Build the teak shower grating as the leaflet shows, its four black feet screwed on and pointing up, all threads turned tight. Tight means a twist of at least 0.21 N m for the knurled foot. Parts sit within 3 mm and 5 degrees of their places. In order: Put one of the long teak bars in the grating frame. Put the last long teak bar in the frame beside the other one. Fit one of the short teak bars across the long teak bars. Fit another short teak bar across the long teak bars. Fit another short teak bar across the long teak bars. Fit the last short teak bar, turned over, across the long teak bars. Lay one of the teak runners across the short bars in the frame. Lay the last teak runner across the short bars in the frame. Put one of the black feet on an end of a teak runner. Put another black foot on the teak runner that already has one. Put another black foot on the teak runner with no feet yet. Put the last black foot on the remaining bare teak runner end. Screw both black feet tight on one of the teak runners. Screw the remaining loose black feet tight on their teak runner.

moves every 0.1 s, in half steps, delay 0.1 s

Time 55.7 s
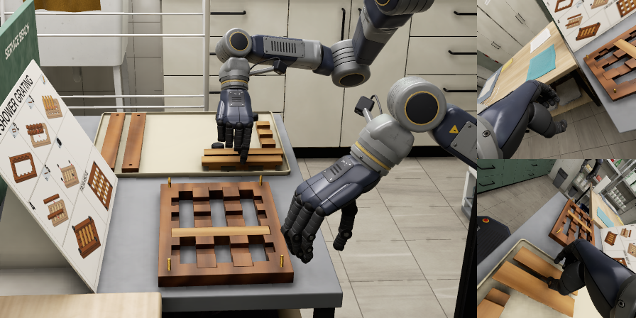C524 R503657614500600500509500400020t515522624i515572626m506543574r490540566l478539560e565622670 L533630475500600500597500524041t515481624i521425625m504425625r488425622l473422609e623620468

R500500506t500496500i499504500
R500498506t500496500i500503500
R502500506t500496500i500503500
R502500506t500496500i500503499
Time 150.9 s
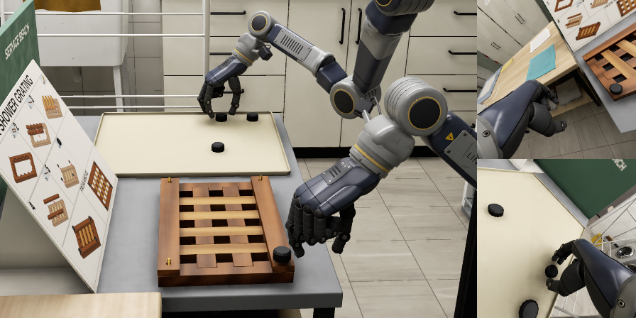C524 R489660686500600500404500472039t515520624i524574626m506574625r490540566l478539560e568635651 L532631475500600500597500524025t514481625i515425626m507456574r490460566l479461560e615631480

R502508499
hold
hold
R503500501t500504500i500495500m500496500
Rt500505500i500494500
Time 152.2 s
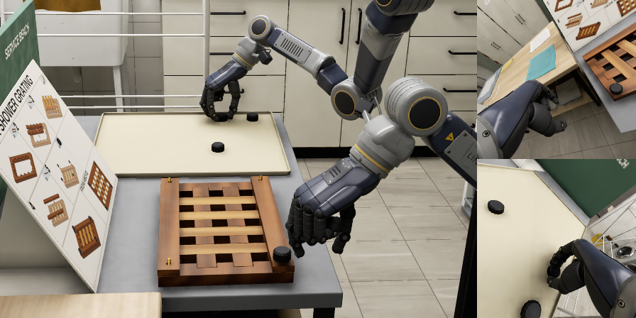C524 R489661686500600500404500472024t515526624i524563625m506566625r490540566l479539559e568635651 L532631475500600500597500524025t514481625i515425626m507456574r490460566l479461560e615631480

R500498500i499495499m500496499l501500497
R500492500i499494498m500495498r500500497l501500497
R502482499i499493498r500500497l501500497
R502464499r500500497
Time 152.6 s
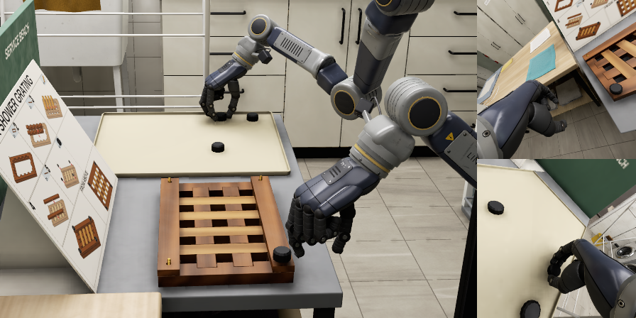C524 R489660686500600500404500472022t515528624i524564626m506566625r490540562l479539555e568635651 L532631475500600500597500524025t514481625i515425626m507456574r490460566l479461560e615631480

R502448499r500500497l500500498
R502444499
R503450501r500501497l500501498
R503470501
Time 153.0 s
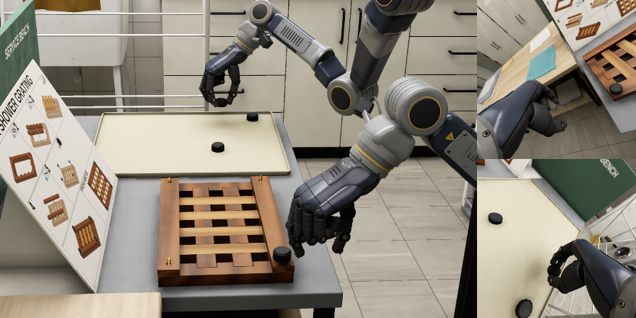C524 R489649686500600500404500472022t515528624i524564626m506566625r491540559l479539553e566633654 L532631475500600500597500524025t514481625i515425626m507456574r490460566l479461560e615631480

R502488499
Rr499501499l500501499
hold
R503500497
R506500482500496500500t502511497r500501499l500501499e509504496
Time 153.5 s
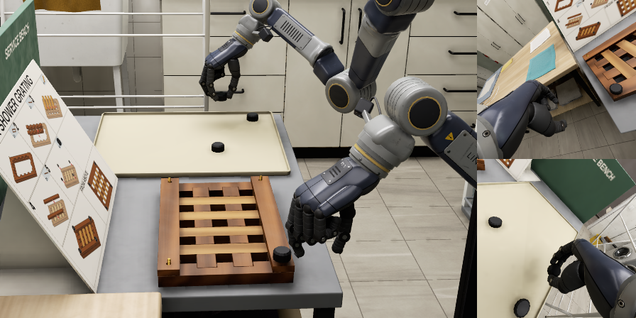C524 R489647686500600500404500472022t515528624i524564626m506566625r490541557l479541552e565632655 L532631475500600500597500524025t514481625i515425626m507456574r490460566l479461560e615631480

R511498460500492500500
R520496429500486500500
R525496400500482500500
R528496386500478500500
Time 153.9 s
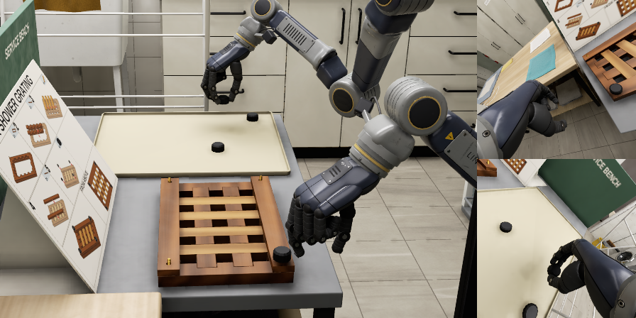C524 R491647675500600500406500465022t515528624i524564626m506566625r490542556l478542551e569636648 L532631475500600500597500524025t514481625i515425626m507456574r490460566l479461560e615631480

R531498383500476500500
R531498383498476501500
R531498383497476499500
R531496383499476498500
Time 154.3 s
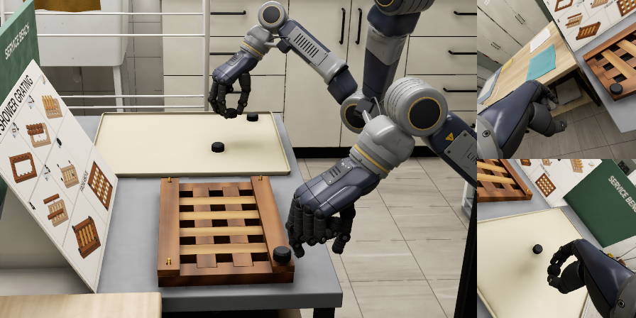C524 R498647649499600500414500449022t516528624i524564626m506566625r490542556l478542551e575640637 L532631474500600500597500524025t514481625i515425626m507456574r490460566l479461560e615631480

R531496383500476500500
R529498384498476501500
R529498384497478499500
R530496385499478498500
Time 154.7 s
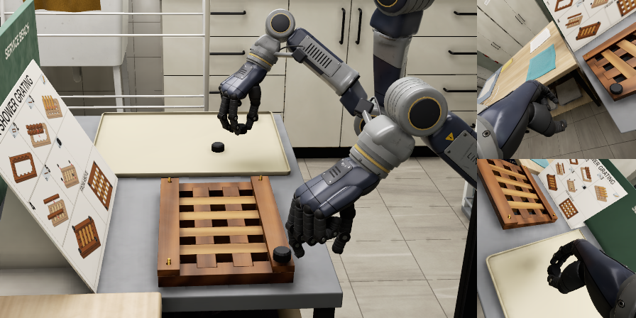C524 R504646623500600500425500434022t516528624i524564626m506566625r490542556l478542551e580642628 L532631474500600500597500524025t514481625i515425626m507456574r490460566l479461560e615631480

R532496385500476500500
R532498385498476501500
R529500388498478501500
R524508407498482501500
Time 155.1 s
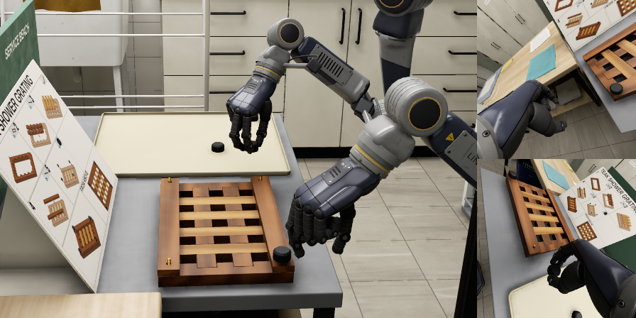C524 R510646597500600500437500422022t516528624i524564626m506566625r490542556l478542551e583642625 L532631474500600500597500524025t514481625i515425626m507456574r490460566l479461560e615631480

R519516431498488501500
R511518460500494500500
R506516484
R502510499
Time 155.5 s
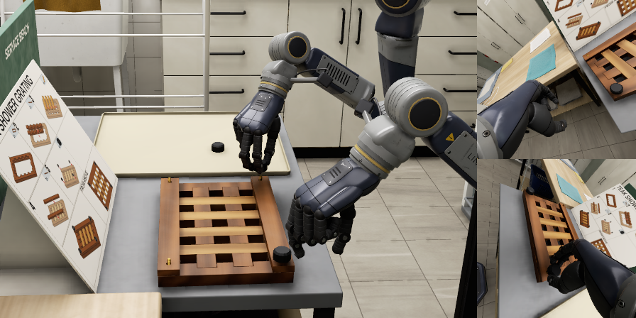C524 R513649584500600501444501417022t516528624i524564626m506566625r490542556l478542551e585642624 L532631474500600500597500524025t514481625i515425626m507456574r490460566l479461560e615631480

hold
R501500502498500501500
hold
hold
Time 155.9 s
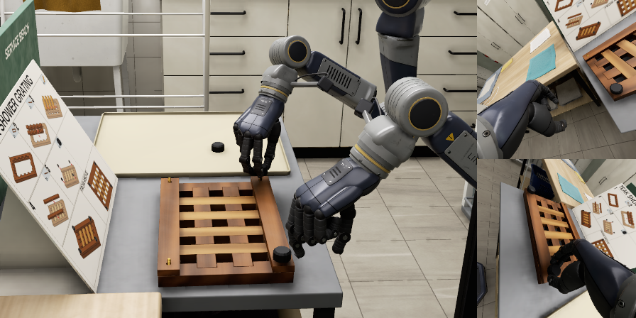C524 R513650583500600500444500417022t516528624i524564626m506566625r490542556l478542551e586642623 L532631474500600500597500524025t514481625i515425626m507456574r490460566l479461560e615631480

R504502505
R505506507
R502508506t500511497m500496499r500501500
R501508502
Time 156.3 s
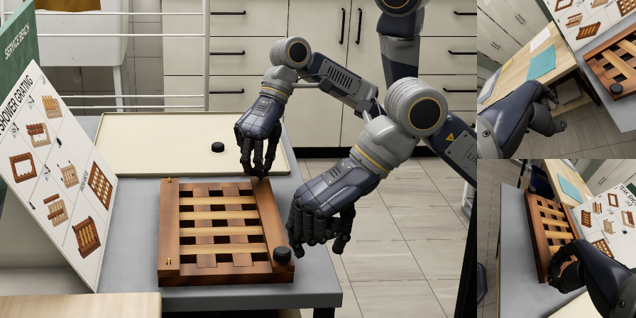C524 R514651584500600500444500417022t516528624i524564626m506566625r490542556l478542551e588642622 L532631474500600500597500524025t514481625i515425626m507456574r490460566l479461560e615631480

R503508501
R503508501
R501506502
R501504502
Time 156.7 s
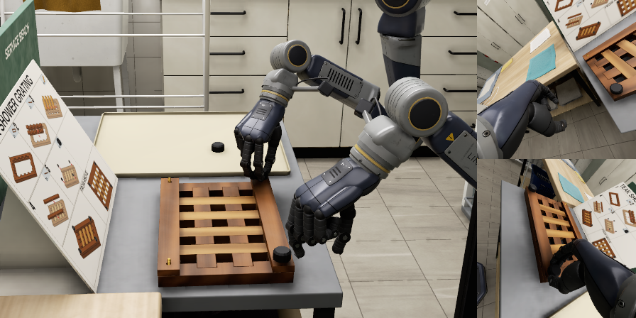C524 R514653584500600500444500417022t515527624i524563626m506566625r490543556l478542551e589642622 L532631474500600500597500524025t514481625i515425626m507456574r490460566l479461560e615631480

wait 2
Rt501506499i499497499m500498499
Rt500501500i500500501m500500501
Rt500499500i500502500m500502500
Rt500497500i500503500m500503500
Rt500496500i500504500m500504500
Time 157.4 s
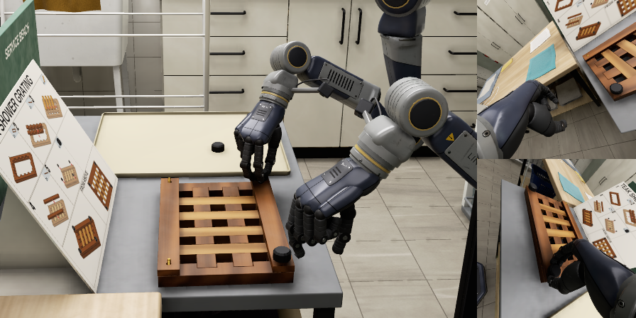C524 R514653584500600500444500417026t515525624i525565626m506568625r490543556l478542551e589642621 L532631474500600500597500524025t514481625i515425626m507456574r490460566l479461560e615631480

Rt500494500i500509500m500505500r500499502l500499501
Rt500497500i500507500r500498504l500498505
Ri499504499r500499503l500499504
Rr500499506l501498504
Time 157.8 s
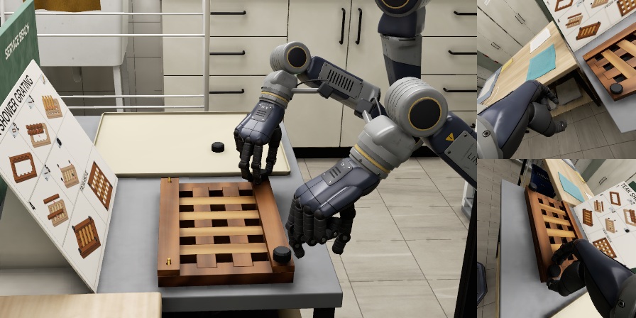C524 R514654584500600500444500417037t514521624i524573626m506573625r490541559l478540554e589642621 L532631474500600500597500524025t514481625i515425626m507456574r490460566l479461560e615631480

Rl501499504
R501496502r500499505l501499504
R501488502r500500502
R501478508r500500502
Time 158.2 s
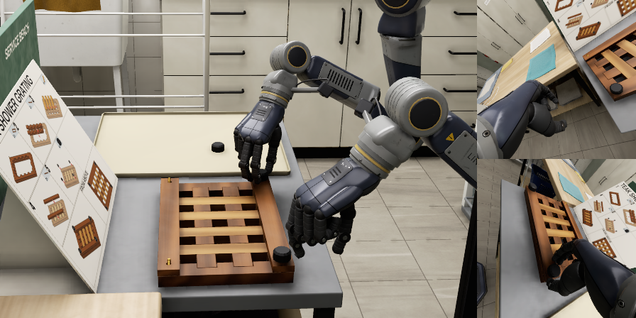C524 R513652584500600500444500417037t514521624i524573625m506573625r490540565l479539559e588642622 L532631474500600500597500524025t514481625i515425626m507456574r490460566l479461560e615631480

R501470519500502500500
R500472541500508500500t501499500i500501500m500501500
R498480572500514500500
R497490597499518498500
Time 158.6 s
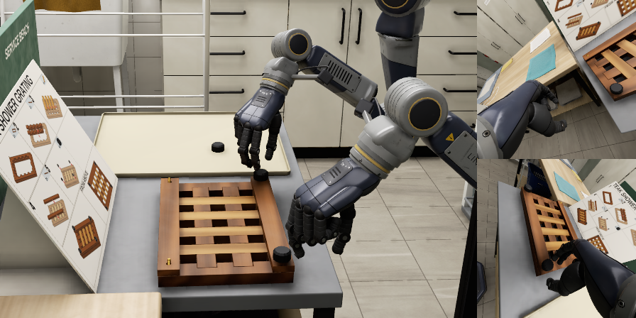C524 R513647593499600500439500421039t515520624i524574625m506574625r490540566l479539559e587642623 L532631474500600500597500524025t514481625i515425626m507456574r490460566l479461560e615631480

R497496610499520498500
R496498614500522500500
R497500616500522500500
R495500617502522499500
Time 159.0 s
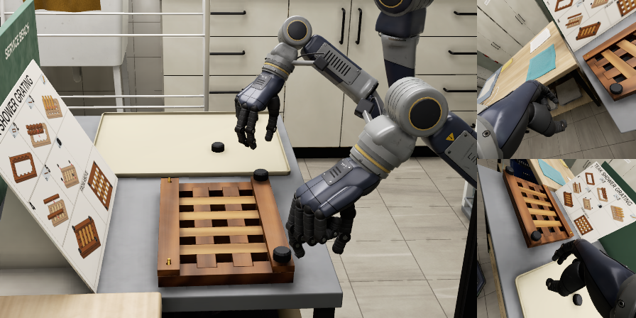C524 R512646617500600499427499432039t515520624i524574625m506574625r490540566l479539559e586642621 L532631474500600500597500524025t514481625i515425626m507456574r490460566l479461560e615631480

R495500617502524499500
R495500617502524499500e478498535
R497500616500522500500e480496545
R497500616500522500500
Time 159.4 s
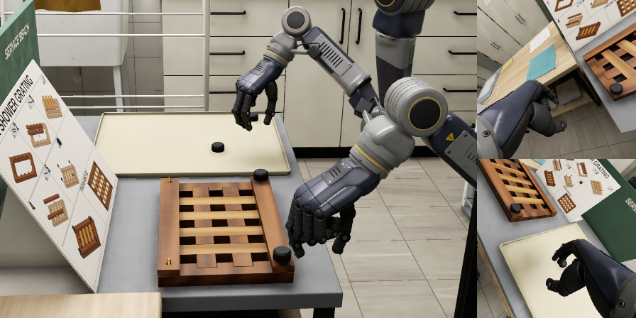C524 R511647643500600499416500445039t515520624i524574625m506574625r490540566l479539559e581642628 L532631474500600500597500524025t514481625i515425626m507456574r490460566l479461560e615631480

R496500614502522499500
R496500614502522499500
R496498614501524502500
R495500611501522502500
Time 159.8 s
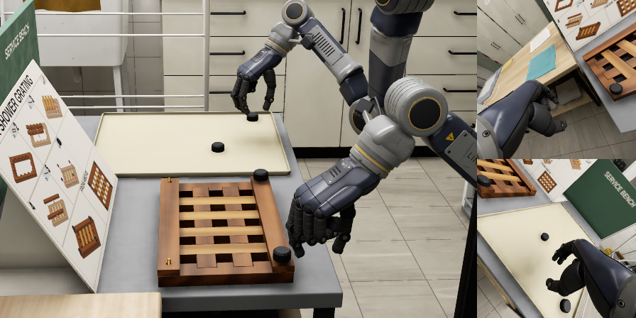C524 R510647668500600499408500461039t515520624i524574625m506574625r490540566l479539559e576640639 L532631475500600500597500524025t514481625i515425626m507456574r490460566l479461560e615631480

R496506604502520499500
R498514583502516499500
R499524555502510499500
R500526530
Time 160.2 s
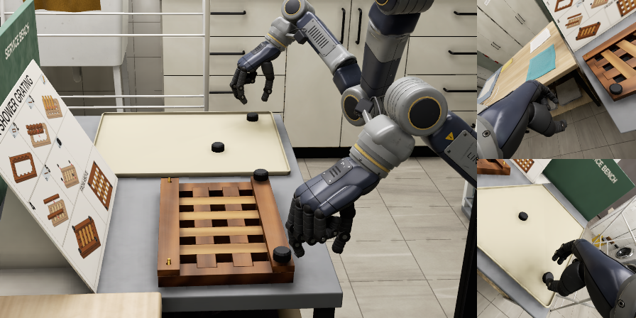C524 R509650687501600499404500472039t515520624i524574625m506574625r490540566l479539559e574637647 L532631475500600500597500524025t514481625i515425626m507456574r490460566l479461560e615631480

R502520514501502502500
R502512506
R503506501
hold
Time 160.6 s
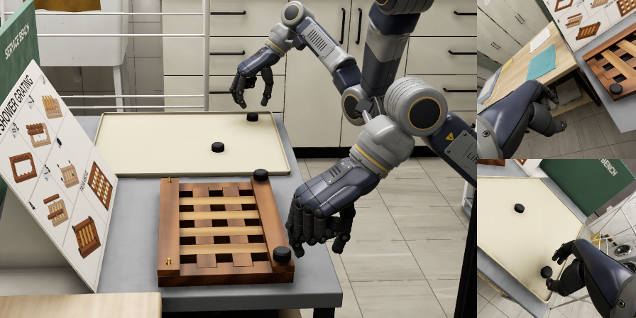C524 R509653689500600500404500473039t515520624i524574625m506574625r490540566l479539559e574637647 L532631475500600500597500524025t514481625i515425626m507456574r490460566l479461560e615631480

hold
hold
R502504499
R501512497
R499522498
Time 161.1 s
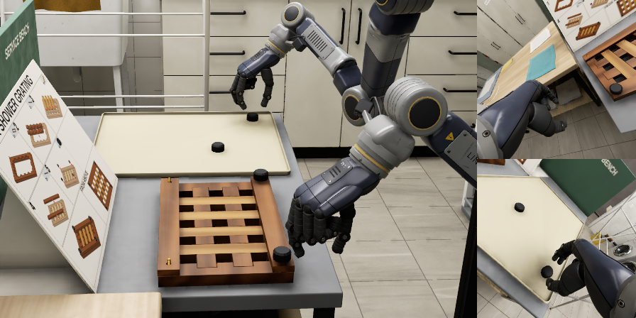C524 R509655689500600500404500473039t515520624i524574625m506574625r490540566l479539559e574638646 L532631475500600500597500524025t514481625i515425626m507456574r490460566l479461560e615631480

R499526498
R502526499
R502522499
R502516499
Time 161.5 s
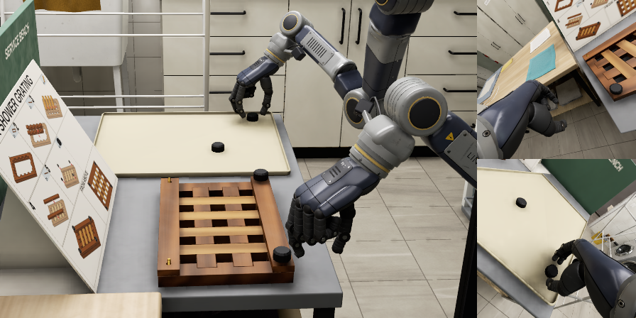C524 R509660688500600500404500473039t515520624i524574625m506574625r490540566l479539559e575638644 L532631475500600500597500524025t514481625i515425626m507456574r490460566l479461560e615631480

R502510499
hold
hold
Rt500504500i500497500m500496500
Rt500505500i500496500m500495500
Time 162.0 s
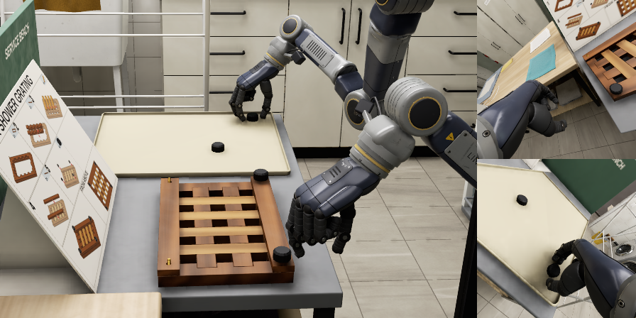C524 R509661688500600500404500473038t515520624i524573625m506573625r490540566l479539559e575639643 L532631475500600500597500524025t514481625i515425626m507456574r490460566l479461560e615631480

Ri500496500m500495500
Rt500504500i500496500m500495500
Rt500504500i500496500m500495500
Rt500504500i500496500m500495500
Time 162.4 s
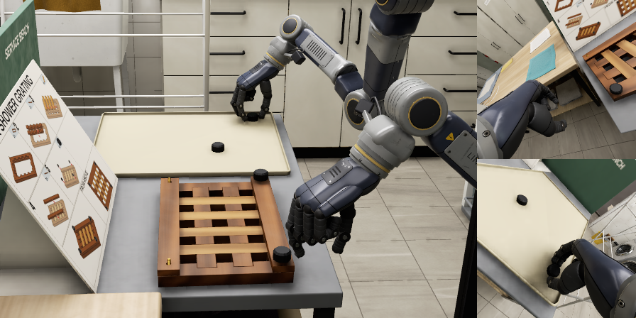C524 R509661688500600500404500473027t515525624i524568625m506566625r490540566l479539559e575639643 L532631475500600500597500524025t514481625i515425626m507456574r490460566l479461560e615631480

Rt500505500i500496500m500495500
Rt499500500i500496500m500501500
Ri500496500
Rt500504499i499500500m500497499
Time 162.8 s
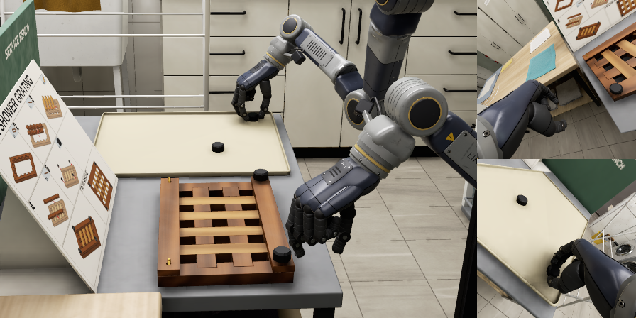C524 R508661688500600500404500473025t515525625i524564625m506566626r490540566l479539559e575639643 L532631474500600500597500524025t514481625i515425626m507456574r490460566l479461560e615631480

Rt500510498i500499499m500494498r500500499l500501499
Rt501514497i499497499m500493498r500500497l500500498
Rt501512497i500496499m500495498l501500497
R502492499m500494498r500500497l501501497
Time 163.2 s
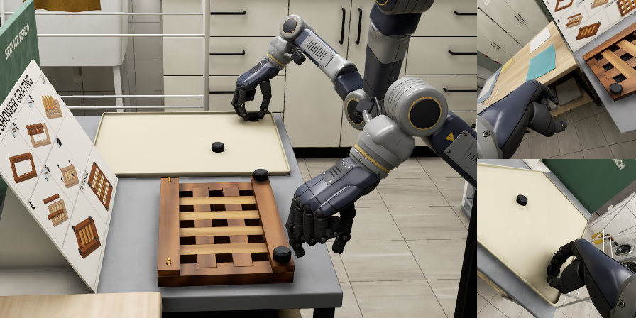C524 R509661688500600500404500473023t516527624i524565625m506564625r490540564l479539557e575639643 L532631475500600500597500524025t514481625i515425626m507456574r490460566l479461560e615631480

R502482499i499495499r500500497l501501497
R501464502r500500497
R501448502t500511498m500493498r500500497l500500498
R503444501r500500497l500500498e495490528
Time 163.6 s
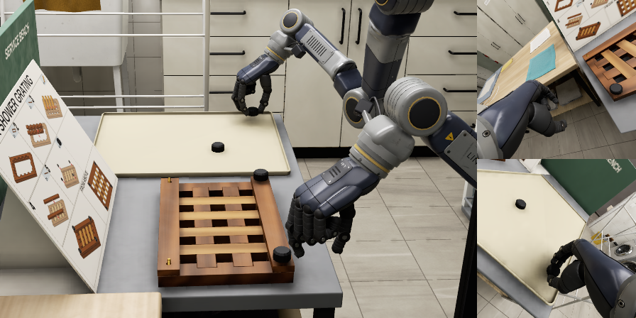C524 R508654688500600500404500473023t516527624i523565625m506565626r491540560l479540554e574638646 L532631475500600500597500524025t514481625i515425626m507456574r490460566l479461560e615631480

R502450499t500512497l500500498
R502470499r499501498l500501498
R502488499
hold
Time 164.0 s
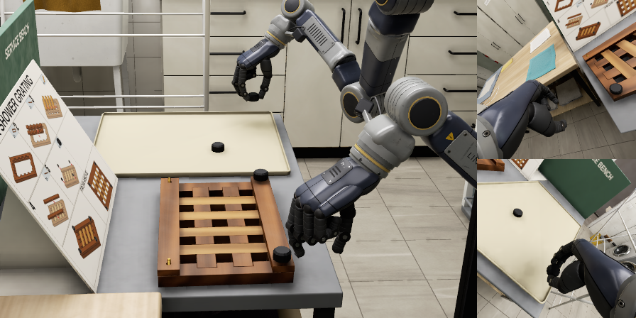C524 R509648688500600500404500473022t516527624i523565625m506564626r490541557l479541552e573636649 L532631475500600500597500524025t514481625i515425626m507456574r490460566l479461560e615631480

Rr500501499l500501499
hold
hold
R503500501r500501499
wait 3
R495500483
